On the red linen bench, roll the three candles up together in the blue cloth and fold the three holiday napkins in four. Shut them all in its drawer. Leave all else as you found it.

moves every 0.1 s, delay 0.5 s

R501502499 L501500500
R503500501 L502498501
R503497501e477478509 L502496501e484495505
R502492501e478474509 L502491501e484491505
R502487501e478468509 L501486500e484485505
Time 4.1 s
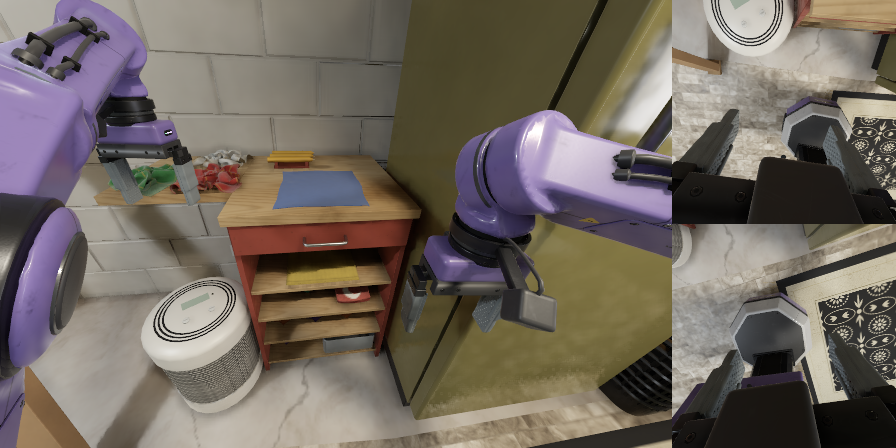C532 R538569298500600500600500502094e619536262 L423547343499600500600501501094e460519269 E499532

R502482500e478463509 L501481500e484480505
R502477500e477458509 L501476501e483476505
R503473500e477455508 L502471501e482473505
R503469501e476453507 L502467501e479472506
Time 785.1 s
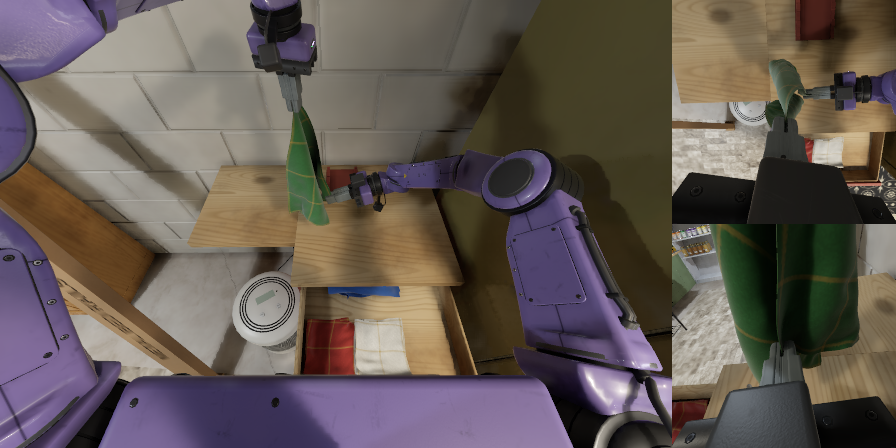C554 R491626365405531490490500599002e568558309 L478557366500598521598504480002e442512279 E500554

R506497504500501499500e514509497 L499500501500505502500
R509495506500501498500e509503498 L499501501500509503500
R513495508500501497500 L499501501500512503500
R516493510501501496500 L499501501500515504500
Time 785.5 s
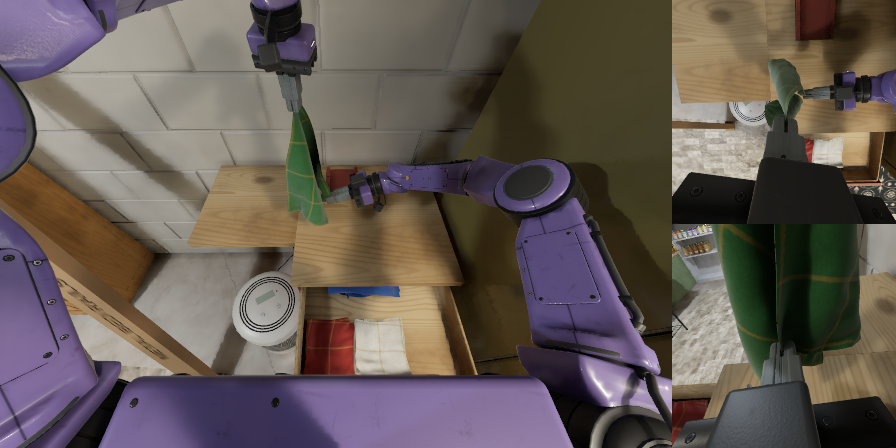C554 R491626365405531490490500599002e577564308 L478557366500598521598504479002e442512279 E500554

R518492511501502495500 L498501501499517504500
R519492511501502495500 L498501502499518505500
R519491511500502495500 L498502502500519504500
R520490510500502494500 L499502502500519504500
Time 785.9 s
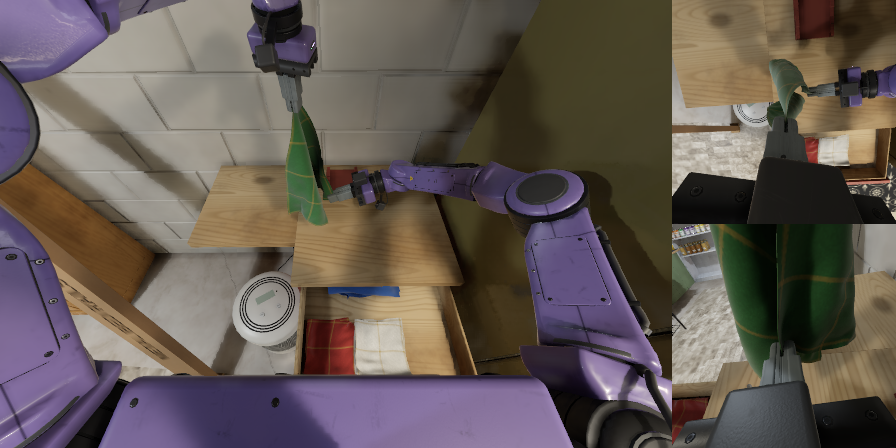C554 R493625367406532491490501600002e580566308 L478558366499598521596507473002e442512279 E500554

R521489510501502493500 L499502502500519503500
R522488509501502493500 L499502502501518501500
R523487508501502492500 L499502503501518500500
R524486507501502490500 L499502503501518499500
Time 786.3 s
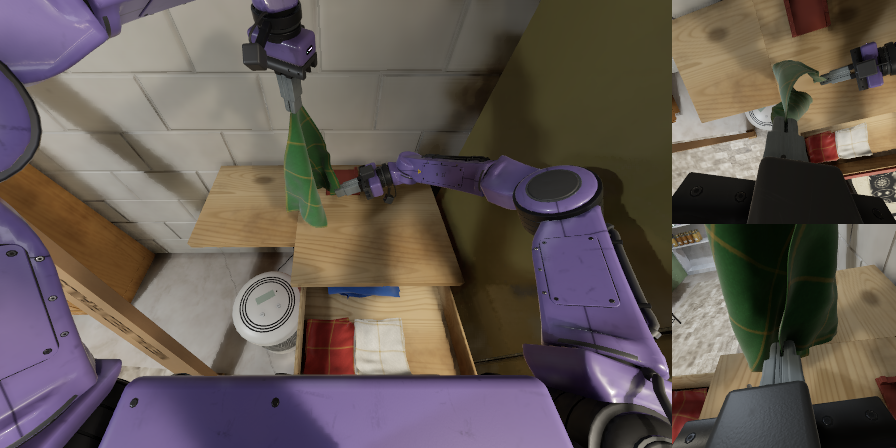C554 R500623370408537493493500600002e582564307 L477558367499598520588511455002e441513280 E500554

R524483506502502488500 L499502504501518498500
R526481506503502487500 L498503505501518497500
R527480506503502486500 L499503505502519496500
R528479505503502485500 L499503505502519496500
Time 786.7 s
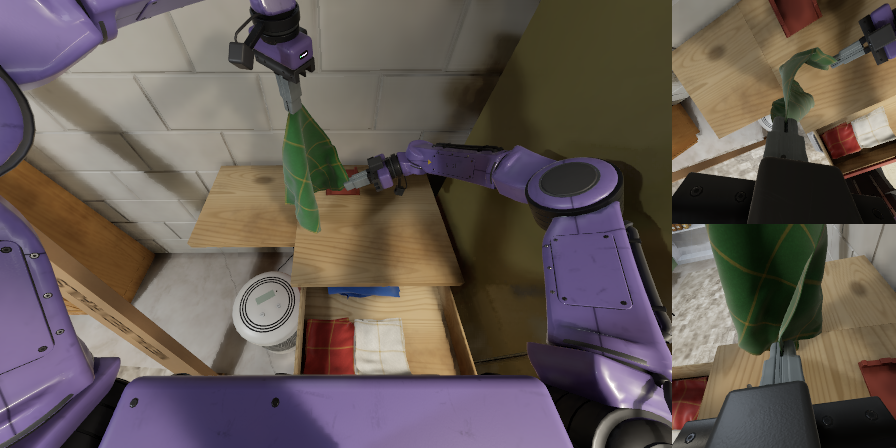C554 R507619374410544496495500600002e583559306 L477559367500598521576513437002e439514282 E500554

R527479505503502484500 L499503505502518496500
R526479504503503483500 L500503505502517496500
R525479503503503483500 L500504505502516495500
R524480503503502483500 L500505505502516495500
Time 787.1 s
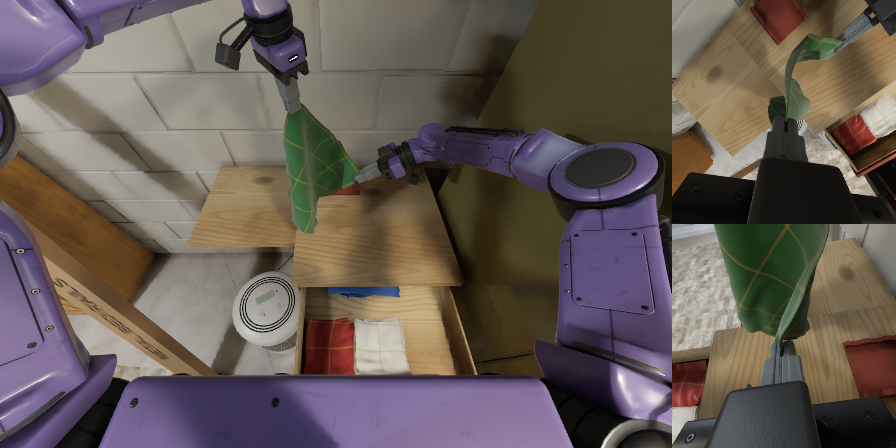C554 R515614376417556499497498600002e585552303 L476560369507597521561513422002e434515283 E500554

R522481502503502484500 L500506505503515495500
R521481502503502484500 L500507506503514494500
R521481502504502483500 L500508506504514494500
R521481501504502483500e482476488 L500509506504513493500
